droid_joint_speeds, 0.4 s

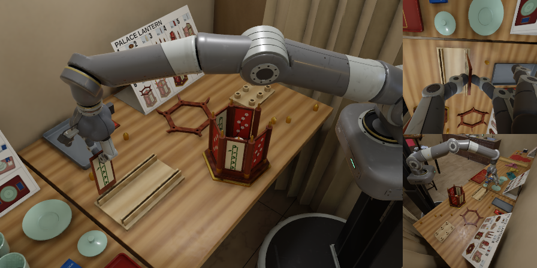R joints -6 65 -14 40 -15 85 13, 836 4 204, 7 -6 -100, 76 -64 9, 1, tips 0 -15 175, 30 99 175, 0 10 178, -30 102 173. Torso joints 806. Base. Camera 573 717 969, -2 -72 -69, -100 1 2

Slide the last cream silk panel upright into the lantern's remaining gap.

[0.01, 0.03, 0.00, -0.05, -0.01, 0.03, -0.01, 1.00, 0.000, 0.000, 0.000, 0.000, 0.000, 0.000, 0.000, 0.000, 0.000, 0.000, -0.011, 0.005, 0.000, -0.088, 0.006, -0.347]
